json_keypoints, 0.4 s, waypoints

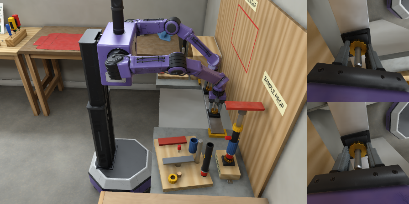R 617 -121 858, 0 0 -100, -100 5 0, 43. L 618 119 858, 0 0 -100, -92 39 0, 40. Base. Camera 283 -1321 1808, -2 80 -60, 100 4 1
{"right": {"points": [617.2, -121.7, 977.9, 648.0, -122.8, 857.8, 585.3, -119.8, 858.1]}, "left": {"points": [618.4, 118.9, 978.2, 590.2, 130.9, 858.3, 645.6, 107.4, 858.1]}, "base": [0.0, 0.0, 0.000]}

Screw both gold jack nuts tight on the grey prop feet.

{"right": {"points": [616.8, -121.2, 978.7, 633.1, -142.0, 858.7, 599.8, -101.1, 858.7]}, "left": {"points": [618.3, 119.2, 978.0, 614.6, 129.7, 858.1, 621.5, 109.5, 858.0]}}
